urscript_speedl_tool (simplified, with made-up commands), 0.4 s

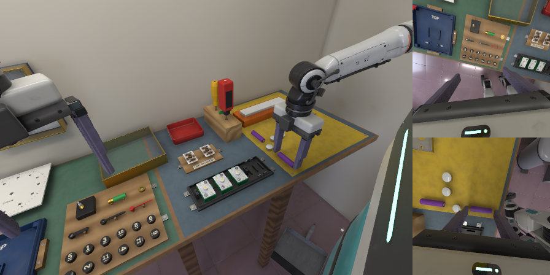R 222 443 436, 0 100 0, 45 0 -89, 76. L -243 231 177, 0 100 0, 67 0 75, 128. Base. Camera 474, -5 62 78, 100 9 0

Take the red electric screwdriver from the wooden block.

right: speedl(in_tool([-0.001, -0.003, -0.143, 0.00, 0.00, 0.00]), a=5)
right: rq_move(104)
left: speedl(in_tool([0.000, 0.000, 0.000, 0.00, 0.00, 0.00]), a=5)
left: rq_move(0)
set_base([0.000, 0.000, 0.000])
